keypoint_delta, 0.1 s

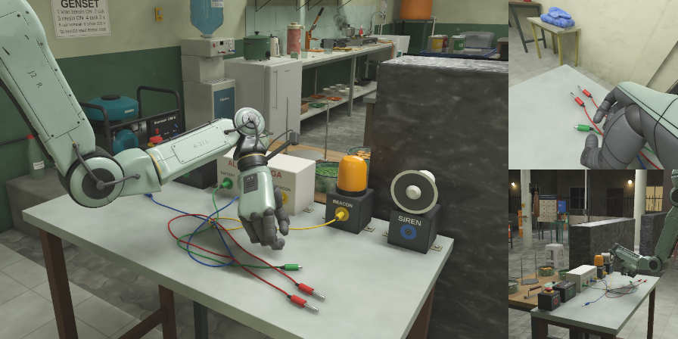R 61 469 827, 41 91 -1, -25 10 -96, 12, tips 22 35 128, 23 78 130, 8 52 89, -13 48 80. Base. Camera 524, 0 35 94, 100 0 0

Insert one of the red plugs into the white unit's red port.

R506510466511497486496499482t500500500i500500500m500500500r500500500 B500500500
